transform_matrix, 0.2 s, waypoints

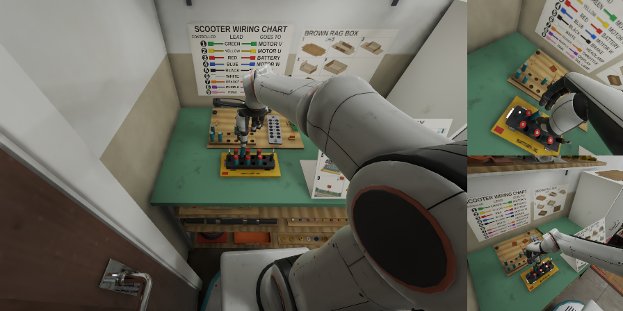R 547 88 130, -16 4 -99, 99 -5 -16, 27, tips 21 43 177, 33 91 178, 9 91 178, -14 57 94, -30 55 84. Base. Camera 19 153 635, 66 -4 -75, -5 -100 0
matrix: 0.054 0.986 -0.158 0.547 0.998 -0.048 0.045 0.088 0.036 -0.160 -0.986 0.130; gripper: 0.027; thumb: 0.021 0.043 0.177; index: 0.033 0.091 0.178; middle: 0.009 0.091 0.178; ring: -0.014 0.057 0.094; little: -0.030 0.055 0.084
base: 0.000 0.000 0.000

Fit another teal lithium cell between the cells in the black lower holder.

matrix: 0.057 0.976 -0.209 0.550 0.997 -0.044 0.064 0.087 0.053 -0.212 -0.976 0.124; middle: 0.009 0.090 0.178
